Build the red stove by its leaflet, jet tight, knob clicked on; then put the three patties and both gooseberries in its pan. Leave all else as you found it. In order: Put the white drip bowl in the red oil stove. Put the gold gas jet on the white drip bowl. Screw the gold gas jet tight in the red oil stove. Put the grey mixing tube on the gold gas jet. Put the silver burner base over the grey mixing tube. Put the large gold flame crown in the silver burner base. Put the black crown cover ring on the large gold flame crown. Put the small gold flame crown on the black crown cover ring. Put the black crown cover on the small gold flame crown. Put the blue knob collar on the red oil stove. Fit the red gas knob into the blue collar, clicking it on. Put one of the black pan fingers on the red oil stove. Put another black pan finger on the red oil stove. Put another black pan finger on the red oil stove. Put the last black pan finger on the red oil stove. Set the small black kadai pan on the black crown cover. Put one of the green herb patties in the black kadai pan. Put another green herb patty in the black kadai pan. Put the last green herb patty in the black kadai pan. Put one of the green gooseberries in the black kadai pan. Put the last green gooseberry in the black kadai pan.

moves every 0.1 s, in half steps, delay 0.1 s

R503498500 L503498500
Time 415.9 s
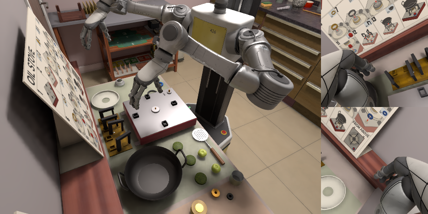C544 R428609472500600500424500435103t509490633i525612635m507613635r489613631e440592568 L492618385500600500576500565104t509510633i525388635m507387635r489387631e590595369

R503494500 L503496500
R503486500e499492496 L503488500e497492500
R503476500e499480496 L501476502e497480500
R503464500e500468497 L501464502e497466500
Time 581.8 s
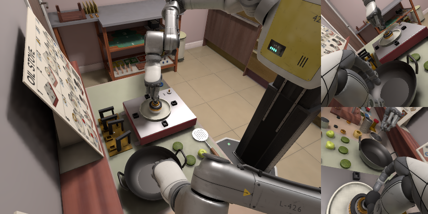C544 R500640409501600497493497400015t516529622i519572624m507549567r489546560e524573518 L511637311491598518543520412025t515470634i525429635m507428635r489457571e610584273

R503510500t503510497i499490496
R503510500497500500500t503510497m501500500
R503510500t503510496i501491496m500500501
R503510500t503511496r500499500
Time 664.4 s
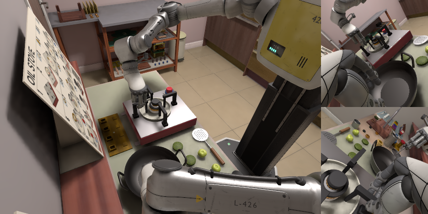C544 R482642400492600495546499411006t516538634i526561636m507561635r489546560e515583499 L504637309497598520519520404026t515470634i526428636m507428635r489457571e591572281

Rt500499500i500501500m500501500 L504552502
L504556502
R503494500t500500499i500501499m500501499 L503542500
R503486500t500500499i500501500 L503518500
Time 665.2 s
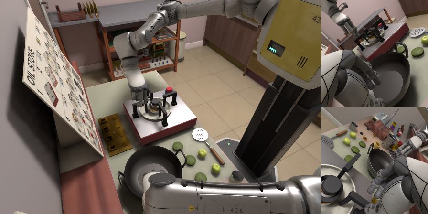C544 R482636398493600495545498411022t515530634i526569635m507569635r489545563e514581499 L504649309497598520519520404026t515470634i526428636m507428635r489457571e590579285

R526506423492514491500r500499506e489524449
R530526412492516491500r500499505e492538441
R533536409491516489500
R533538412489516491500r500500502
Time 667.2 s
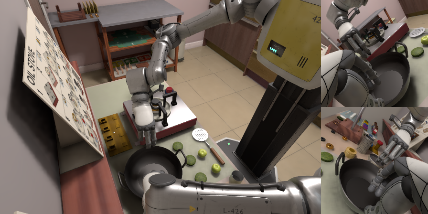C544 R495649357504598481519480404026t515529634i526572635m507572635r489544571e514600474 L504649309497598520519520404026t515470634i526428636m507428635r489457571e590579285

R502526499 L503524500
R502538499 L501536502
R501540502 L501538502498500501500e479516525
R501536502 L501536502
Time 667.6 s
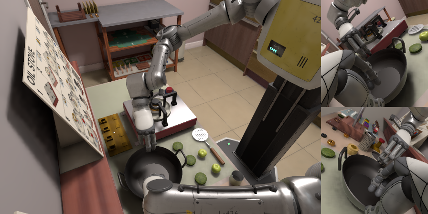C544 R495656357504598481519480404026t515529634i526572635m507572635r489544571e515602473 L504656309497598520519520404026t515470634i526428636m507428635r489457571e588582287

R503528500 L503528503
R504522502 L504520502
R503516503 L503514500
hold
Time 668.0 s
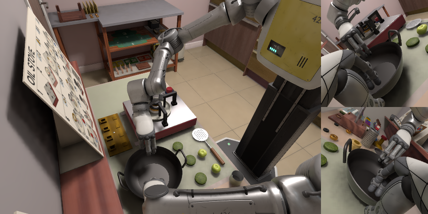C544 R495662357504598481519480404026t515529634i526572635m507572635r489544571e517605472 L504662309496598519519520404026t515470634i526428636m507428635r489457571e586585290

hold
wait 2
L504498502
Rt501504500i500496500m500496500 Lt500497500i500505499m500504500
Rt501505500i500495500m500495500 Lt501496501i500507500m500505500
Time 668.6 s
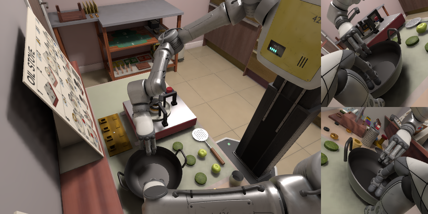C544 R495662357504598481519480404025t515530634i526571636m507571635r489544571e517605472 L504662309496598519519520404024t515470634i526429636m507429636r489457571e586586291

Rt501505500i500495500m500495500 Lt501496500i500506500m500505500
R503498500t501504500i500494500m500495500 Lt501495500i500505500m500506500
Rt501504500i500495500m500495500 Lt501495500i500506500m500505500
Rt501504500i500494500m500495500 Li500506500m500506500
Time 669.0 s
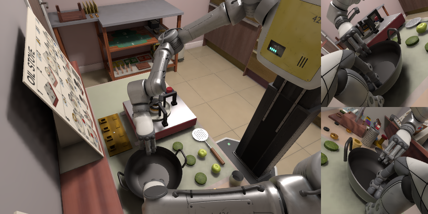C544 R495662357504598481519480404013t516535634i526565636m507565635r489544571e517605472 L504662309496598519519520404013t516465634i526436636m507435636r489457571e586586291

Rt501504500i500494500m500495500 Lt501495500i500506500m500506500
Rt501504500i500494500m500495500 Lt501495500i500502499m500506500
Rt501504500i499499499m500494500 Lt501495500m500500499
R501500502t501504500i499500499m500500499 Lt500499500i499502499m500502499
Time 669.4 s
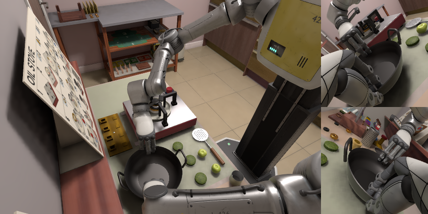C544 R495662357504598480519480404003t517540634i526560637m507560636r489544571e517605471 L504662309496598519519520404003t517460635i526440636m507440637r489457571e586586291

Rt500504499i499494498m500497498 Lt501490496i498509497m499508496r500500499
Rt501514495i498488497m499492496r500500497 Lt502481492i497514495m499513494r500500497
Rt502518492i497486495m499488494 Lt503473488i496517494m499516492
Rt502520491i497485494m499488494r500500497 Lt503474488r500500497
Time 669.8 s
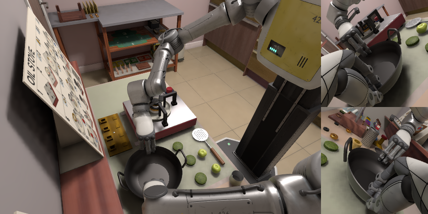C544 R495662357504598480519480404000t517542634i526559636m507559635r489544569e517605471 L504662309496598519519520404000t517458634i526442636m508442635r489457569e586586291

Rt502523490i497485494m499487494r500500497 Lt503474488r500500497
Rt502526488i496484493m499487493r500500497 Lt503474488m496513493r500500497
Rt502526488r500500497 Lt503474488r500499497
Rt502526488r500501497 Lt503474488r500499497
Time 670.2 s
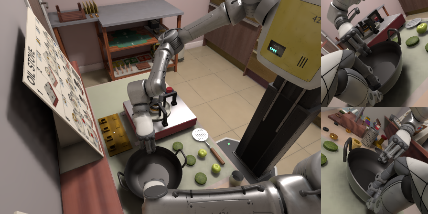C544 R495662357504598480519480404000t517542634i527558636m509558635r489544566e517606471 L504662309496598520519520404000t517458634i525442636m509442635r489456565e586586291

Rt502526489i496485494r500501497 Lt503474488r500499497
R501494504t503526489m496488494r500501497 L504492499t503474488r500499497
R501486504t503526488r500501497 L506484500498498501500t503474488
R498470510500494500500t503526488 L506470508498494501500t502474488r500499498
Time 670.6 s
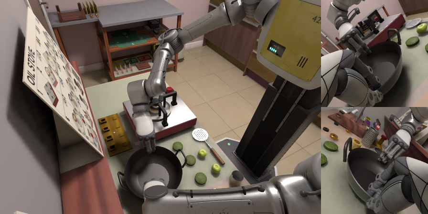C544 R495662357504598480519480404000t517542634i526558636m508558635r489545562e517606471 L504662309497598520519520404000t517458634i525442636m509442635r489455562e586586291

R491452521500486500500t503526488r500501498 L514452522498486501500t502474488r500499499
R483444533501480502500t503526488 L521442540498480501500t502474488e553466445
R478442542501474502500t502526488 L526442552500474500500t502474488r500499500
R474444546500470500500t502526488 L528442560500470500500t502474488i498514494
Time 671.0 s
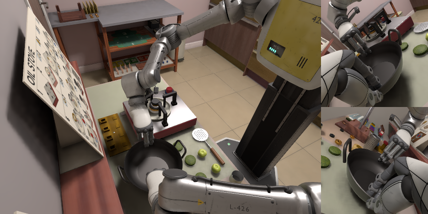C544 R492654361506598481529480406000t517542634i526558636m506558635r489546560e515600473 L507654315494598518529519406000t517458634i525442636m509442635r489454560e595581281

R471442546502468499500t502526488 L527442566501468502500t502474488
R472440545502466499500t502526488 L527440569501466502500t502474488
R474440543500466500500t502526488 L527440569500466500500t502474488e516420476
R477442541500468500500t502526488 L527442569500468500500t502474488
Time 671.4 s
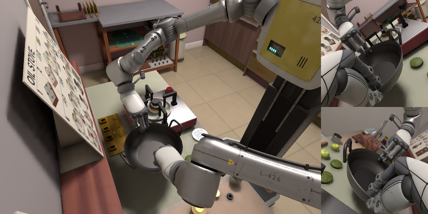C544 R487643370510598483550480416000t517542634i526558636m506558635r489546560e511593474 L511643328490598516551519416000t517458634i526442636m509442635r489453560e605571272

R479446537501470502500t502526488 L523446564501472502500t502474488
R479450534503472500500t502526488 L526452565501474502500t502474488m497514493e506478495
R480448532501470502500t502526488e483460470 L527452572502474499500t502474488e520548493
R480448532501468502500t502526488 L528452576503470500500t502474488e518582500
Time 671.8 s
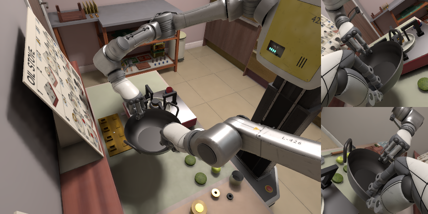C544 R483634378514598485567480428000t517542634i526558636m506558635r489546560e508586471 L516634342487598513567519428000t517458634i526442636m509442635r489453560e606557269

R480450532501468502500t502526488 L524452577501468502500t503473488e506584510
R482458534502468499500t501526488 L520462580500468503500t503473488e485578523
R482466534500468500500t501526488 L516468578501468502500t503473488
R485478531501468502500t501526488 L516478578500468500500t503473488
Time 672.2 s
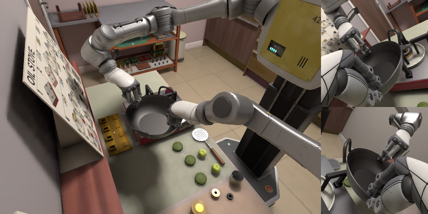C544 R479625384517598489582479446000t517542634i526558636m506558635r489546560e505579467 L520625357484598510582519446000t517458634i526442636m509442635r489453560e607574271

R486486530501468502500t501526488 L515486579500468500500t503473488
R488488529501468502500t501526488 L515490582500468500500t503473488
R491492529501468502500t501526488e494472456 L514492585500468500500t503473488
R492492528501466502500t501526488e495466454 L514494585500468500500t503473488i497513494
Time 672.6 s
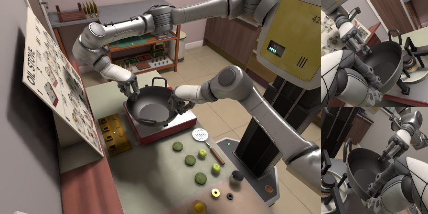C544 R476624391519598493592480466000t517542634i526558636m506558635r489546560e504576460 L522624373482598507592519466000t517458634i526442636m509442635r489453560e598588282

R495492528501466502500t501526488m500488494e495464457 L513494586500468500500t503473488
R495492528501468502500t501526488e497464463 L511492587498468501500t503473488m496514492
R496490527501468502500t501526488e497468463 L509492587498468501500t503473488i496513495
R499490527500466503500t501526488e496462464 L506492587500468500500t503473488m498514493
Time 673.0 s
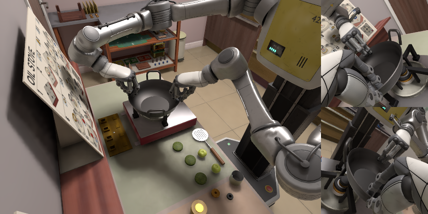C544 R475624397520598497597479488000t517542634i526558636m508558635r489546560e503569455 L523623391480598502597520489000t517458634i527442636m505442636r489453560e584598301

R501492526500466503500t501526488e496452464 L506494587500468500500t503473488m502512494
R502492524501468502500t501526488e500454469 L503494584500468500500t503473488
R504496523501472502500t501526488e499470472 L504498573500474500500t503473488m499513493
R504500517501478502500t501526488e502482477 L503502556500480500500t503473488
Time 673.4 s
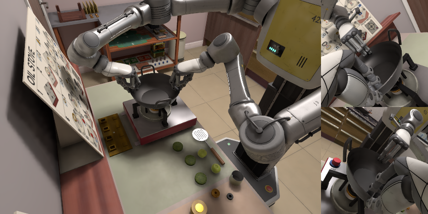C544 R475624403520598503597480513000t517542634i526558636m508558635r489546560e502559450 L523624409481598497597520513000t517458634i526442636m507442636r489453560e572604331

R504506507501486502500t501526488e503496476 L504508533500488500500t503474488i497514494
R504512502t501526488 L506514513t503474488
R503510497t501526488 L507510502t503474488
R502502499t501526488 L507504502t502473487i496513494
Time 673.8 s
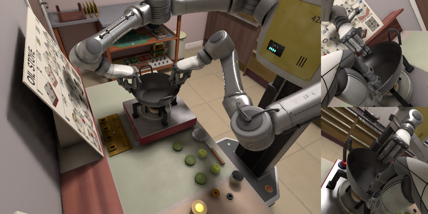C544 R475627404520598504596479519000t517542634i526558636m508558635r489546560e502559449 L523627414481598496596520519000t517458634i527442636m506442636r489453560e571605336

R502498499t501526488 L507500502500500500500t502473488
Rt501525488 Lt502474488
Rt501525488 Lt502474488i497514494
Rt501525488 Lt502474488
R504498499500500500500t500525489 L502498499500500500500t502474488
Rt500525489 Lt502474488
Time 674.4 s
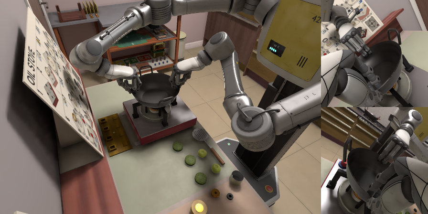C544 R475627404520598505596479519000t517542634i526558636m508558635r489546560e502560449 L523627414480598496596520519000t517458634i526442636m506442635r489453560e572606337

R503498500t501526489 Lt502474488
Rt501526488i496486494 Lt502473488i497513495
R504498499500500500500t501526488 Lt502473488
Rt501526488i497486494 Lt502473488
Rt501526488 Lt502473488
Rt501526488 Lt502473488m499512494
Rt501525489i497487495 Lt501474488i496512495
R503498500t500512496i498494498m499495498 Lt500487496i498506498m500506498
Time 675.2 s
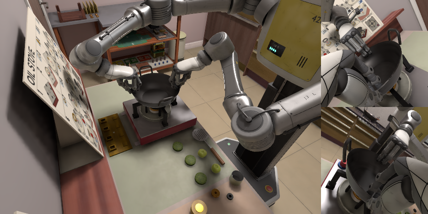C544 R475627404521598505596479518000t517542634i527558636m508557635r489546560e502560448 L523627414480598496596520519000t517458634i526442636m505442635r489453560e572606337

R502498499498500504500t500499500i499500500m500499500 L506498500t500501500i501500500m501500500
Ri499500500m500501500 Li501499500m501500500
R500500500498498501500t500499500i500500499 L506498500m500499500
R500494500i500500499m500500499 L506492500502500499500t500500499i500500499m500500499
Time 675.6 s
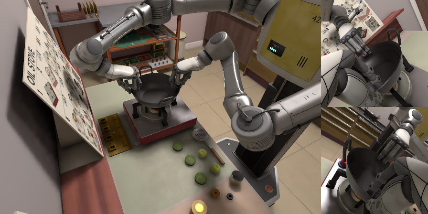C544 R475627404519598504596480519003t517540634i526560637m509559636r489546560e502559449 L523627414480598495596520519004t517460634i527440636m506440636r489453560e572606337

R503484500t500499500i500501499m500500499 L504482499t500501500i500499500m500499499
R504464505501504502500t499495500i499504499m500505499r500499501 L502464493t499505500i500495499m500496499r500501501
R506444513500512503500t499491500i499510499m499510499r500498505 L503444485500500497500t499509500i499491500m500491500r500502505e478456480
R512442529501528504500t498488499i499511500m499512500r500497507 L503438458500500494500t498512499i499489500m500489500r500501506e470422447
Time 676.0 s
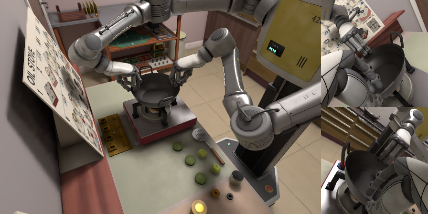C544 R474623405519598504597480517010t516537634i526563635m509563635r489546560e502558450 L523622413481598496596519519011t516464634i527437635m506437635r489454561e571605337

R517456548501544507500t498488500i500511501m499511501r500498507 L504444428501500492500t498511500i499489500m500489500r500501506e478402409
R518470558501556507500t498489500i500510500m499510500r500500506 L505454410502500490500t498510500i499490500m500490500r500501505e494396387
R518474564500562506500t498490500i500510500m499510500r500500504 L505462401502500487500t499509500i500490500m501490500r500502505e508390383
R519474565500564506500t498490500i500510500m499510500r500500503 L505478398504500486500t498509500i500490500m501489500e529416386
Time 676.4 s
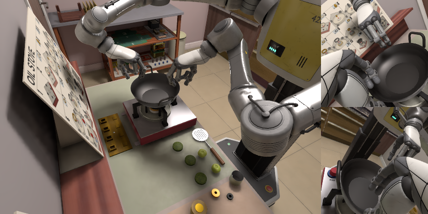C544 R477614415514599499598486485038t514523634i526577635m507577635r489543569e502549472 L523612398487599497597513519038t514477634i526423636m506423635r489456569e566586321

R520474567501564507500i500507500m500508500e538460625 L504496394504500486500i500493500e550458395
R520478567501564507500t500497500i500504500m500504500e547460617 L505526407502500487500e556500418
R519482565502562506500 L504558428501500492500e553528442
R519490565504562505500 L504586452500500494500i500499500e545548467
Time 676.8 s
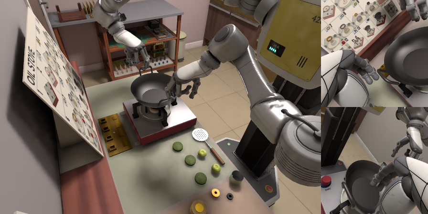C544 R481610428507600496581492442054t513515634i526586635m507586635r489543571e511541499 L524614378496600500598504519054t513484634i526415636m507414635r489457571e575576299

R518496564505562503500 L504600471e538556483
R516498562507562505500 L502608480500500497500e536564493
R516500560507560505500 L503610482e538574502
R516498550504550505500 L504610483e539570503
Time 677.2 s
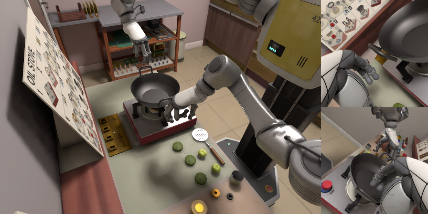C544 R483609442502600498548498412054t513515634i525586635m507586635r489543571e524534519 L524636372500600500598501519055t513485634i526414636m507414635r489457571e583587294

R514498535503536503500 L504606483500498500500e535558504
R508498519501520502500 L502588487e525542505
L502564490
L502536493
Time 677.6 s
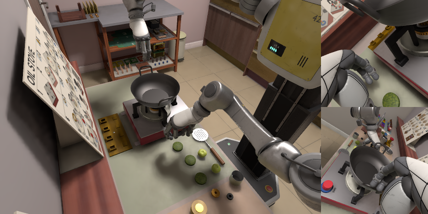C544 R485610449500600500526500404054t513515634i526586635m507586635r489543571e535530528 L524658368500600499598500520055t513485634i526414636m507414635r489457571e591601295

L503512497
L503500500
hold
hold
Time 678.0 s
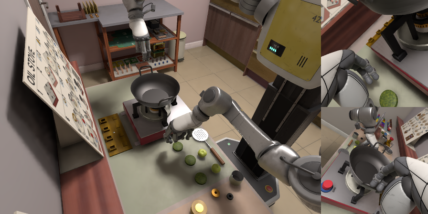C544 R485610449500600500527500404054t513515634i526586635m507586635r489543571e535530528 L524660368500600499598500520055t513485634i526414636m507414635r489457571e592602295

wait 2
R503496497
L503496497
hold
L502498499
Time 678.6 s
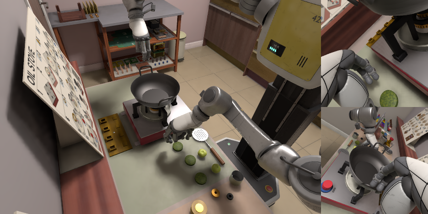C544 R485609448500600500527500404054t513515634i526586635m507586635r489543571e535530528 L524659368500600499598500520055t513485634i526414636m507414635r489457571e592602295

hold
L502504499
L504522499502502499500
L504542499
L504550499
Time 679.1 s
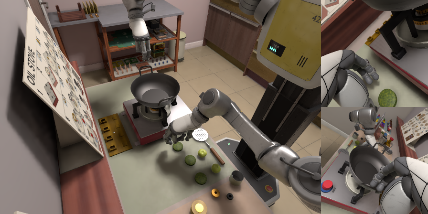C544 R485609448500600500527500404054t513515634i526586635m507586635r489543571e535530528 L524663368501600500598499519055t513485634i526414636m507414635r489457571e593603295

L504550499e508520509
L503536497
L502522499
hold
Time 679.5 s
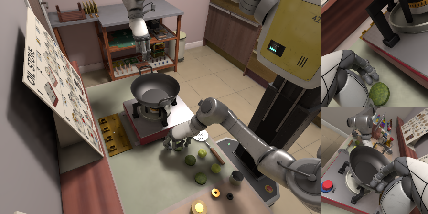C544 R485609448500600500527500404054t513515634i526586635m507586635r489543571e535530528 L524672368501600500598499519055t513485634i526414636m507414635r489457571e595607297

L503502500
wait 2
Lt500498500i500502500m500502500
Lt501495500i500505500m500505500
Lt501495500
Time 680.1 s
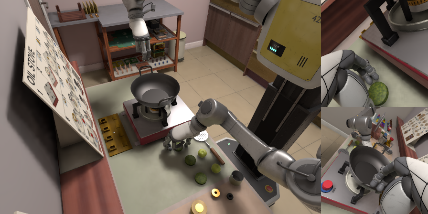C544 R485609448500600500527500404054t513515634i526586635m507586635r489543571e535530528 L524673368500600500598500519052t513483634i526415636m507416635r489457571e595608297

Lt501495500i500505500m500505500
Lt501496500i500506500m500505500
Lt501496500i500506500m500505500
Lt501496500i500506500m500505500
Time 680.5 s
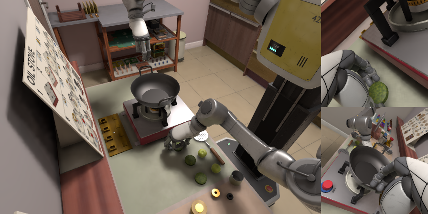C544 R485609448500600500527500404054t513515634i526586635m507586635r489543571e535530528 L524673368500600500598500519042t514479634i526419636m507421635r489457571e595608297

Lt500501500i500507500m500499500
Li500507500
Lt500496499i499502499m500502499
Lt501492499i499502499m500504499r500499498
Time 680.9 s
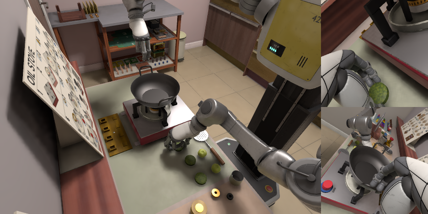C544 R485609448500600500527500404054t513515634i526586635m507586635r489543571e535530528 L524672368500600500598500519041t514480634i526424636m507421635r489457571e595608297

Lr500500497
Lt501494500r500500497
Lt500496500r500500497
hold
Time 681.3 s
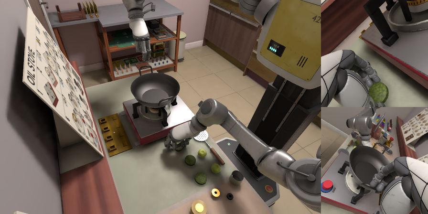C544 R485609448500600500527500404054t513515634i526586635m507586635r489543571e535530528 L524673368500600500598500519038t514477634i526423636m507423635r489457568e595608297

L503498497
L502488499t500496499r500499499
L503472500
L500442503
L497416505e475460489
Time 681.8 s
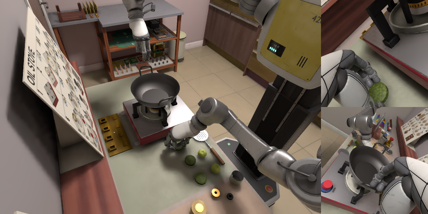C544 R485609448500600500527500404054t513515634i526586635m507586635r489543571e535530528 L524670368501600500598499519037t514477634i526424636m507423635r489456566e595607297

L496398508e468448490
L496394511e465446493
L496392511e465444496
L495390510e465444499
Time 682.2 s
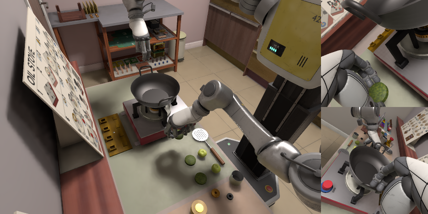C544 R485609448500600500527500404054t513515634i526586635m507586635r489543571e535530528 L523651370500600500598500519037t514477634i525424636m507423635r489455566e589597295

L495390510e466440497
L496392511t500496500i500502500m499502500e466440503
L493392514t499496500e464438507
L488396520t499496500i500503500e460438515
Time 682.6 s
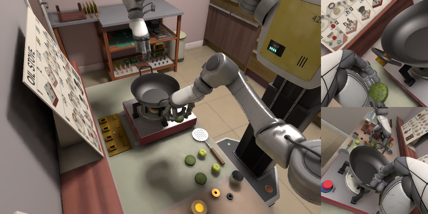C544 R485609448500600500527500404054t513515634i526586635m507586635r489543571e535530528 L522628372500600500598500519037t514476634i525424636m507424635r489455566e582585294

L480416538t499496499m500503499e453450535
L469442556t499496499e449464551
L457472570t499495499e445476571
L450492580t499495499i500502499m500502500
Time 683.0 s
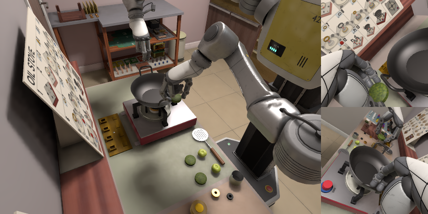C544 R485609448500600500527500404054t513515634i526586635m507586635r489543571e535530528 L517611380501600500598499519036t514477634i526425636m507424635r489455566e573574301

L448512587t499495499
L448526587t499495499
L451536581t499496499
L457544570t499496499e477514575
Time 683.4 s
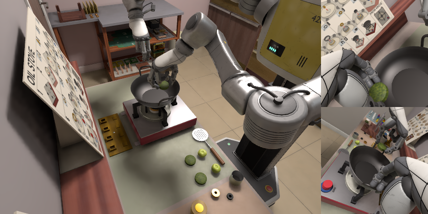C544 R485610448500600500527500404054t513515634i525586635m507586635r489543571e535530528 L506612398502600500598499519035t514476634i526424635m507424635r489455566e563574320

L472556547t499496499e489522552
L487564524t499496499e501532528
L498568507t498496499e509542513
L502564499t498496500e511538507
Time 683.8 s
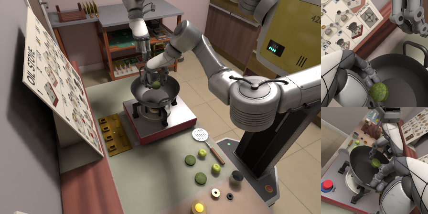C544 R485610449500600500527500404054t513515634i526586635m507586635r489543571e535530528 L499624409501600500598499519035t514476634i526425635m507424635r489455566e560578332

L503552497t498496500m500502499e510530502
L502536499t498496499e505518503
L503522500t498496499
L503510500t498496499
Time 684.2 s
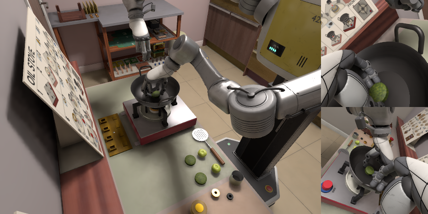C544 R485609448500600500527500404054t513515634i526586635m507586635r489543571e535530528 L499635409501600500598499519035t514476634i526425635m507425635r489455566e562584332

Lt498496500
L503498497t498496500
Lt498496499
Lt498495499
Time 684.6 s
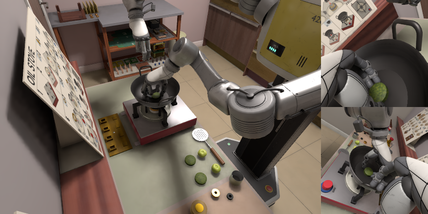C544 R485609448500600500527500404054t513515634i526586635m507586635r489543571e535530528 L499636409501600500598499519036t514476634i526425635m507425635r489455566e562585332

Lt499497499i500501500m500501500
Lt500499500
Lt500501500i500499500m500499500
hold
